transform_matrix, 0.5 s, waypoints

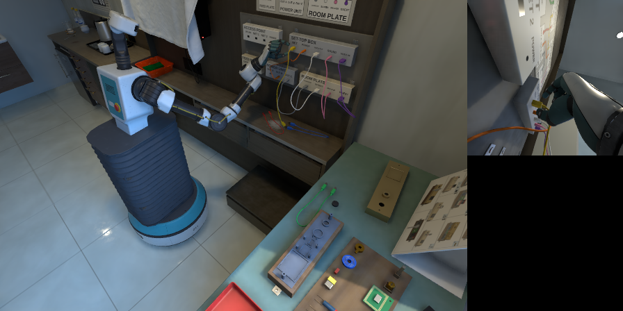R 613 -540 1168, 49 -87 4, 0 5 100, 14, tips 15 27 124, 15 68 125, 7 44 67, -10 41 60, -22 40 54. Base. Camera -471 -1176 1643, 52 51 -68, 65 -76 -7
matrix: 0.873 0.004 0.487 0.613 0.486 0.047 -0.873 -0.540 -0.027 0.999 0.039 1.168; gripper: 0.014; thumb: 0.015 0.027 0.124; index: 0.015 0.068 0.125; middle: 0.007 0.044 0.067; ring: -0.010 0.041 0.060; little: -0.022 0.040 0.054
base: 0.000 0.000 0.000

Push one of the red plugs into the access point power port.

matrix: 0.815 -0.111 0.569 0.585 0.574 0.016 -0.819 -0.450 0.082 0.994 0.077 1.184; middle: 0.007 0.043 0.073; ring: -0.010 0.040 0.066; little: -0.021 0.039 0.058
